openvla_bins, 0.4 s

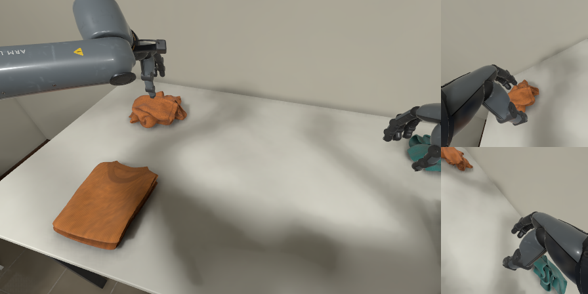R 376 4 436, -1 65 76, -11 -76 64, 59, tips 16 9 124, 27 85 125, 6 85 125, -16 85 121. L -175 -175 575, 2 58 81, -1 81 -58, 69, tips 16 -4 124, 27 -89 125, 6 -90 124, -16 -90 121. Base. Head 5 45. Camera 1314, 0 -71 -71

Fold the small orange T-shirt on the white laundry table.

128 128 128 128 128 128 158 128 128 128 128 128 128 128 128 128 128 128 128 125 129 146 133 131 132 163 128 122 128 128 131 128 128 130 128 128 130 128 128 128 128 128 128
